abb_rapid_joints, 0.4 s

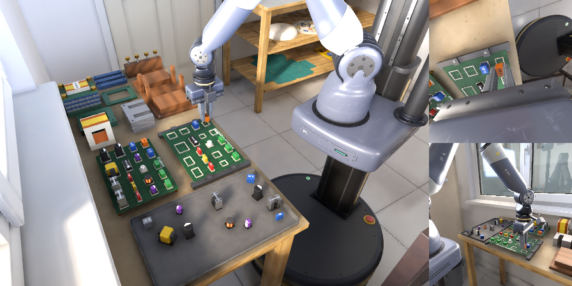R joints 50 44 99 0 37 51, 328 -313 53, 1 0 -100, -98 19 -1, 15. Torso joints 487. Base. Camera 832 337 655, -48 -58 -66, -76 65 -2
MoveAbsJ [49.5,44.3,98.9,0.5,36.5,51.0], vmax, fine, tool0;
g_MoveTo 14.6;
Set_torso [487.0];
Set_base [0.0,0.0,0.0];

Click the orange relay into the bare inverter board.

MoveAbsJ [50.1,45.4,98.4,-0.2,35.8,51.5], vmax, fine, tool0;
g_MoveTo 0.0;
Set_base [0.0,-0.1,0.0];
